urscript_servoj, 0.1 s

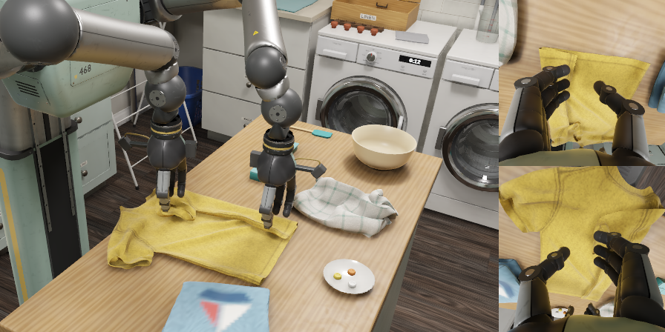R joints 115 29 -113 132 -68 10 76, 382 -111 83, 0 0 -100, -42 91 0, 35, tips 0 -27 145, 23 26 147, 0 26 147, -23 26 147. L joints 109 -3 -120 73 -63 26 -96, 589 -39 72, 2 -4 -100, 12 -99 4, 36, tips 0 27 145, 23 -26 147, 0 -26 147, -23 -26 147. Torso joints 742. Base. Camera 926 -889 708, -37 79 -50, 89 45 6
servoj([2.0140, 0.4999, -1.9696, 2.3034, -1.1864, 0.1660, 1.3237]) # right
rq_move(183) # right
set_thumb([0.000, -0.027, 0.145]) # right
set_index([0.023, 0.026, 0.147]) # right
set_middle([0.000, 0.026, 0.147]) # right
set_ring([-0.023, 0.026, 0.147]) # right
servoj([1.9053, -0.0437, -2.0998, 1.2690, -1.0948, 0.4576, -1.6684]) # left
rq_move(183) # left
set_thumb([0.000, 0.027, 0.145]) # left
set_index([0.023, -0.026, 0.147]) # left
set_middle([0.000, -0.026, 0.147]) # left
set_ring([-0.023, -0.026, 0.147]) # left
set_torso([0.742])
set_base([0.000, 0.000, 0.0000])

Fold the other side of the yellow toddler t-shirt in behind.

servoj([2.0143, 0.5024, -1.9698, 2.3064, -1.1861, 0.1646, 1.3239]) # right
set_middle([0.000, 0.025, 0.147]) # right
set_ring([-0.023, 0.025, 0.147]) # right
servoj([1.9059, -0.0451, -2.0991, 1.2699, -1.0955, 0.4571, -1.6667]) # left
set_base([-0.001, 0.000, -0.0112])
